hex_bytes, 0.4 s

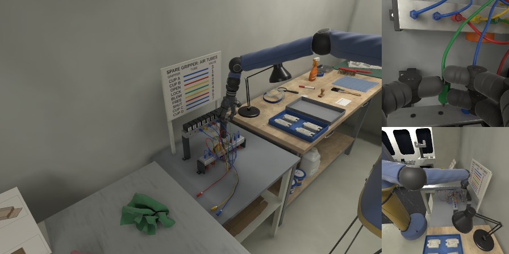R 169 751 1199, -17 98 -8, -77 -18 -61, 1, tips 0 -14 159, 15 6 161, -15 12 161. Base. Camera 941, -4 54 84, 100 7 0

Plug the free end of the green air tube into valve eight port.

7A37EA8007F17DC7FAFFB800800800800800800800800800800800800
